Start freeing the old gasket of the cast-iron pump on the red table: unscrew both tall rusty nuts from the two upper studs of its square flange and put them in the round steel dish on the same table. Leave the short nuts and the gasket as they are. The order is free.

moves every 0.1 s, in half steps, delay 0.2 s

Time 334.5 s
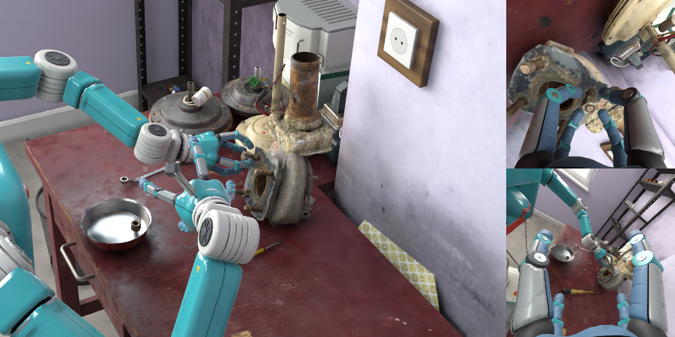C537 R483712518469529591595519526126t500427623i572500623m500572623r428500623e474757439 L507777624592530525480481596036t500525623i525500623m500476624r475500623e401740651

L499496499599532527500
L497498497601532529500
L500498497601532529500
L500496497599532527500t500496500i495500500m500505500r504500500e528434466
L498496496599532527500t500495500m500506500r505500500
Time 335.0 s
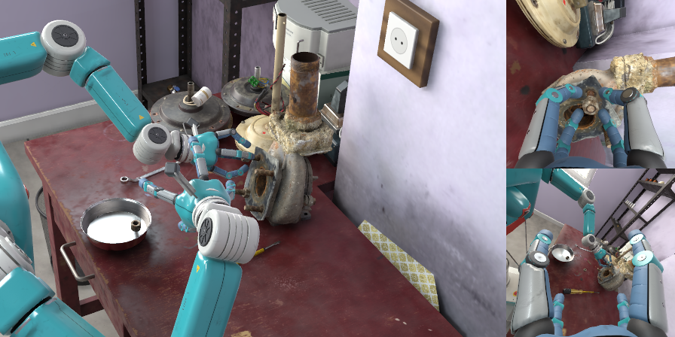C537 R483712518469529591595519526126t500427623i572500623m500572623r428500623e474757439 L507777624592530525516413547036t500525623i525500623m500476624r475500623e408722647

L499496499595530526500t500495500i494500500m500506500r505500500
L499498499558518517500t500495500i494500500m500506500r505500500
L499498499519504506500t500495500i494500500m500506500r505500500
Lt500495500i494500500m500507500r505500500
L499496499500500500500t500499500i494500500m500501499r506500500
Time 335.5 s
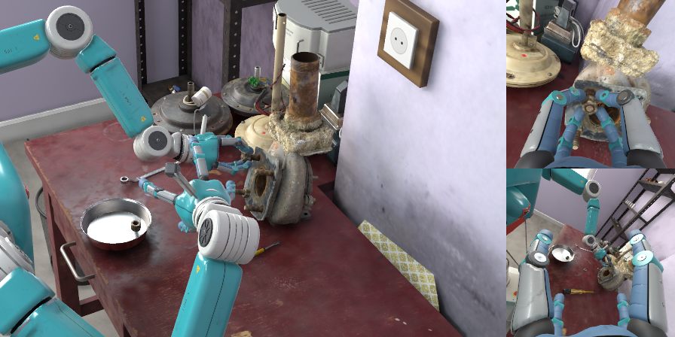C537 R483712518469529591595519526126t500427623i572500623m500572623r428500623e474757439 L507777624592531525536408482022t500517623i517500624m500483624r482500623e413710639

L499496499493498496500i499500499r506500499
L500498500457488488500t500497499i496500498m500506498r502500499
L500498500418476477500t500493497i489500495m500513495r508500496e478542537
L499496501402468474500t500489495i482500491m500518492r513500493
L497496500401466473500t500487494i479500489m500520490r517500491
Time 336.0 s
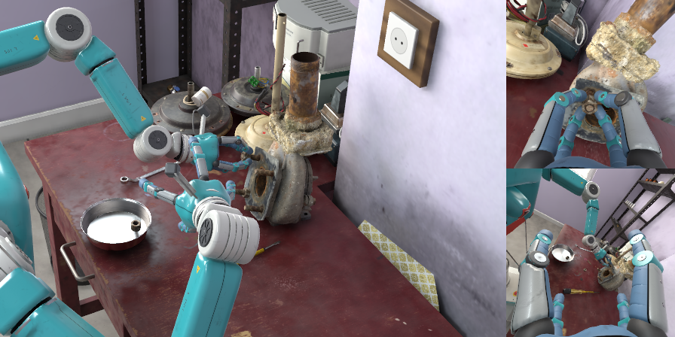C537 R483712518469529591595519526126t500427623i572500623m500572623r428500623e474757439 L507777624592531525528405515019t500516624i516500624m500485624r485500624e410715643

L497496500399468471500t500488494r517500491
L497496500398468470500
L497496500399468471500i481500490e475566515
L497496500399468471500
L497496500401468473500
